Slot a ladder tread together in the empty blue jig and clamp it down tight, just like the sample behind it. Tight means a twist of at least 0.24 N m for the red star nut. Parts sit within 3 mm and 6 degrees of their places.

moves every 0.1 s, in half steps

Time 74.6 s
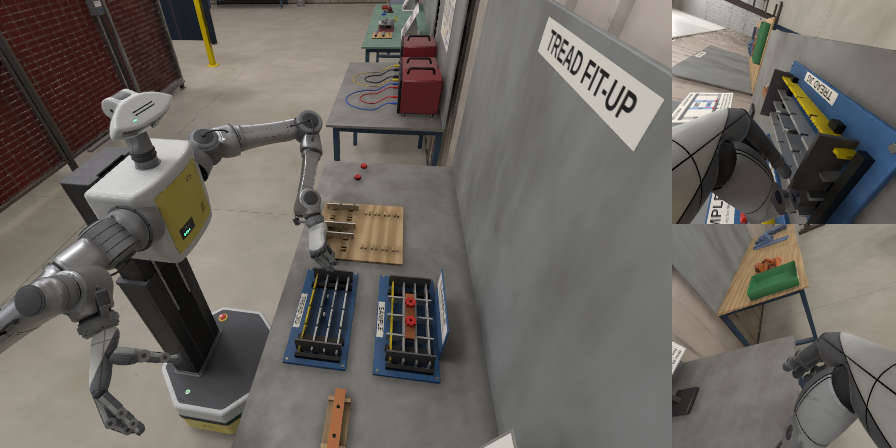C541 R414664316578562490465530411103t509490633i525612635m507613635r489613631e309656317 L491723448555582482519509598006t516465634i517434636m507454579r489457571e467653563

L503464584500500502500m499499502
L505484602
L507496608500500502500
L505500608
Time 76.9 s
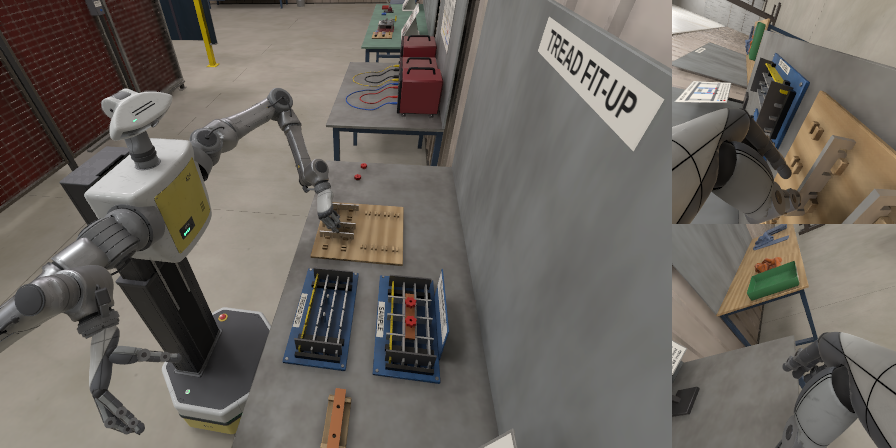C541 R414663317578562490465530411103t509490633i525612635m507613635r489613631e309656317 L495729499552583483518508598006t516465634i517434636m506453580r489457571e436645597

L498510500
L498522500t500498500i500502500
L496526501t501494500i500505500
L496524501i500505500
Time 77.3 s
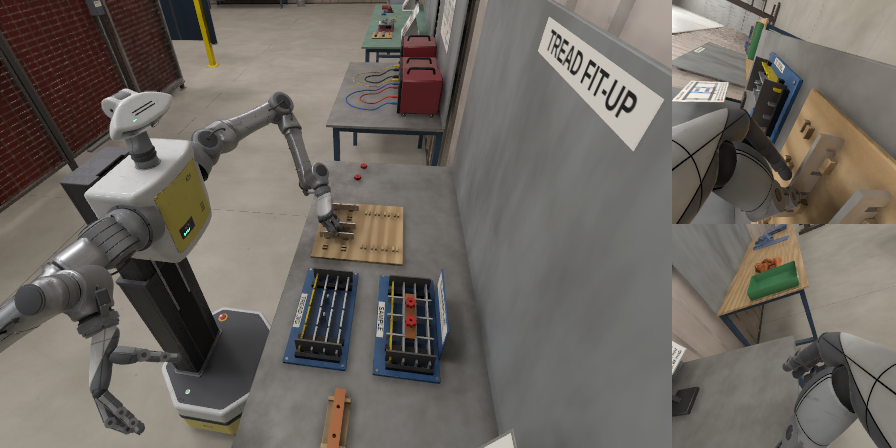C541 R414663317578562490465530411103t509490633i525612635m507613635r489613631e309656317 L495733499552584483518508598000t517462635i517437636m506453581r489457571e436649597

L498516500t501495500i501506500
Lt501495500i501506500
L498500500t501495500i501506500
Lt501494498i501508497m500500499
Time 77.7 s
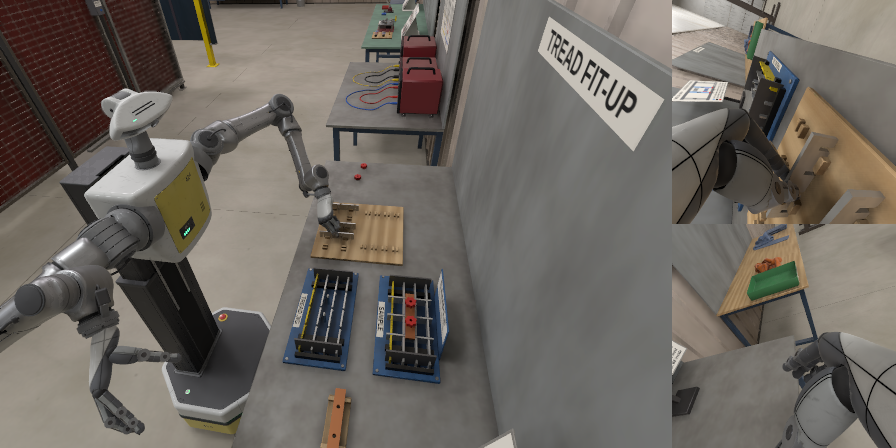C541 R414663317578562490465530411103t509490633i525612635m507613635r489613631e309656317 L495735499552583483518508598000t517458635i518441637m506453580r489457571e436651596

Lt502481492i503520491m500500497r500499497
Lt504469485i506529484m500500496r500500497
L499498502t504466482i506530482r500500497
L498486500t504466483i507533482m501500497r500500497
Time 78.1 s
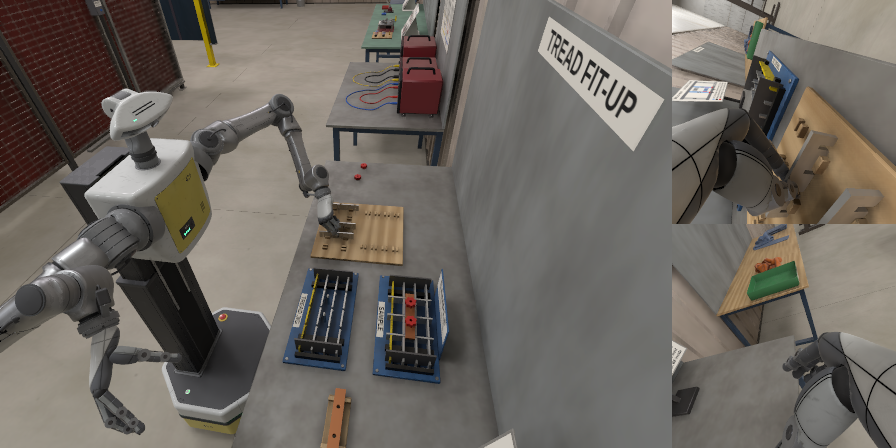C541 R414663317578562490465530411103t509490633i525612635m507613635r489613631e309656317 L495735499552584483518508598000t517456634i518442636m506453576r489456568e436651597

L498468499t504467484m501500497r500500497
L497440497t504468485m500500497r500500497
L497422486t504468484m500500497r500499497
L494432452t504468484m500500497r500499497
